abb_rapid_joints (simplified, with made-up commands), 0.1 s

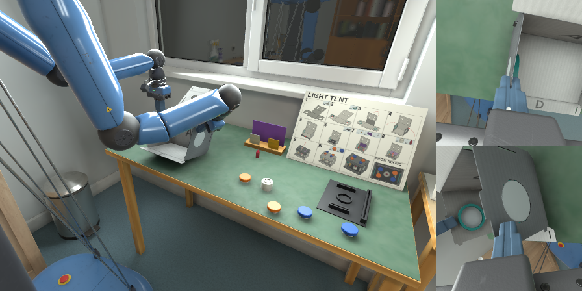R joints 36 7 97 46 -104 5, 477 -315 165, 35 61 -71, -36 -62 -70, 0. L joints -32 36 63 0 -100 23, 557 -85 164, 0 0 -100, -17 -99 0, 1. Torso joints 707. Base. Camera -257 -683 528, 82 33 -47, 38 -92 2
T_ROB_R: MoveAbsJ [36.4,6.8,96.9,45.8,-104.4,5.3], v10, fine, tool0;
T_ROB_R: g_MoveTo 0.0;
T_ROB_L: MoveAbsJ [-32.2,36.5,62.9,0.0,-99.5,22.6], v10, fine, tool0;
T_ROB_L: g_MoveTo 0.7;
Set_torso [707.4];
Set_base [0.0,0.0,0.0];

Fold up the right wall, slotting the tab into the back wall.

T_ROB_R: MoveAbsJ [35.1,6.2,97.8,46.2,-103.7,6.5], v150, fine, tool0;
T_ROB_L: MoveAbsJ [-32.3,36.6,62.7,0.0,-99.6,22.6], v10, fine, tool0;
T_ROB_L: g_MoveTo 0.0;
Set_base [-0.1,0.1,0.0];
